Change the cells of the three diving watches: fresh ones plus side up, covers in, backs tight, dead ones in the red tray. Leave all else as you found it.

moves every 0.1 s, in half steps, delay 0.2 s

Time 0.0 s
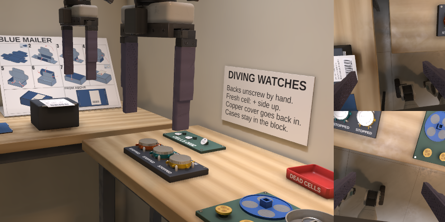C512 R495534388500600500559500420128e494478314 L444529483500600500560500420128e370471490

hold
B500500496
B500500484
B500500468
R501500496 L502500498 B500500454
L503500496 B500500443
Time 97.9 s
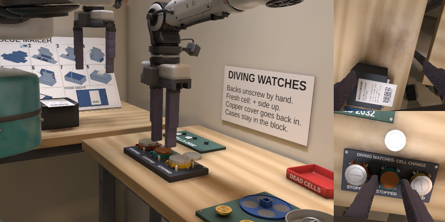C512 R499560439501600500553500416046e537478376 L446528523500600500577500437128e373472508

hold
hold
R500508500
R500514500
R500516500
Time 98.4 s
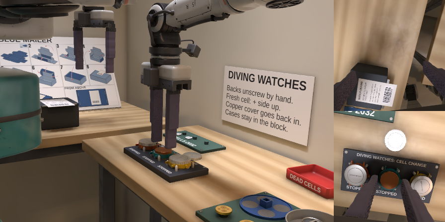C512 R499560440500600500554500416046e537479376 L446528523500600500577500437128e373472508

R500512500
R500508500
R502506500
hold
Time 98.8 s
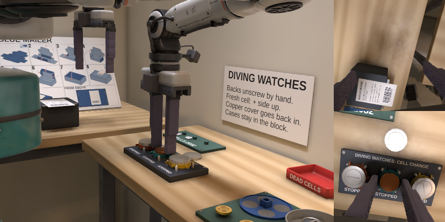C512 R499563439500600500554500416046e537480377 L446528523500600500577500437128e373472508

R500500500
R500500500500500500495
hold
R500500500
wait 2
R500500500500500500495
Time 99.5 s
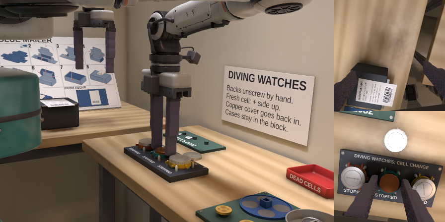C512 R500564440500600500554500416043e537480377 L446528523500600500577500437128e373472508

hold
R500500500500500500495
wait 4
R504480499
R514464498
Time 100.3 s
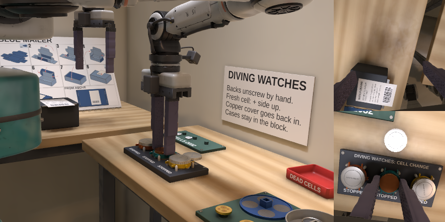C512 R499564440500600500554500416038e537480377 L446528523500600500577500437128e373472508

R548472492
R582490486
R596508482
R588522483500500500500
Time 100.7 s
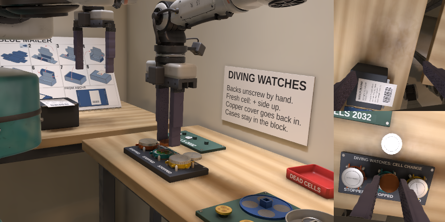C512 R507558438500600500554500416038e539478370 L446528523500600500578500437128e373472508

R563536488
R538544494
R519540497e500508500
R504528499
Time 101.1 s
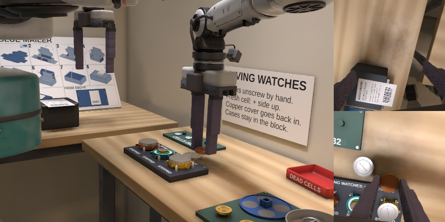C512 R523564435500600500553500416038e540482364 L446528523500600500577500437128e373472508

R500516502
R498510502500500500510
R500504500500500500509
hold
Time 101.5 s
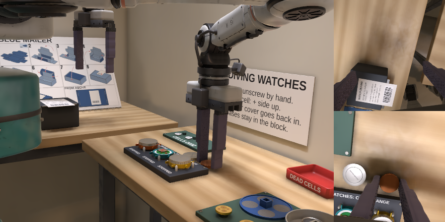C512 R525570435500600500554500416038e540483364 L446528523500600500578500437128e373472508

hold
hold
hold
hold
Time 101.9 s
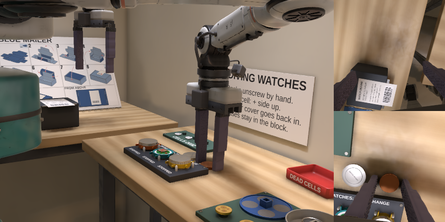C512 R525570435500600500554500416047e540483364 L446528523500600500577500437128e373472509

hold
R500480500
R494460501500500500480
R468448507
R441448512
R422462515
